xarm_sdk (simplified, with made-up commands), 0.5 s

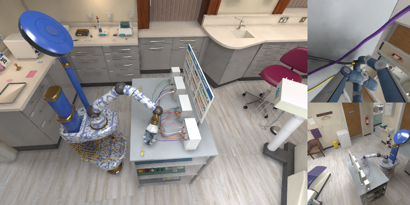R 505 -291 931, -32 -63 -70, -32 -63 71, 18, tips 0 29 101, 10 0 146, -12 1 146. Base. Camera 496 -793 1968, 6 65 -75, 100 -7 2
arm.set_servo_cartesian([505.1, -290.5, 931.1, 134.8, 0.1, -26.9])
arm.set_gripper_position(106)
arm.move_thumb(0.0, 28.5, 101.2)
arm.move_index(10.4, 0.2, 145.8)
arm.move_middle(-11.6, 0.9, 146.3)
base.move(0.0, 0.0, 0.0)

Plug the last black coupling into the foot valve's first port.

arm.set_servo_cartesian([454.4, -239.4, 951.4, 134.8, -1.2, -21.2])
arm.set_gripper_position(19)
arm.move_thumb(0.0, 28.4, 101.7)
arm.move_index(-4.7, -2.2, 138.3)
arm.move_middle(4.0, -1.7, 138.9)
base.move(0.1, 0.0, 0.0)
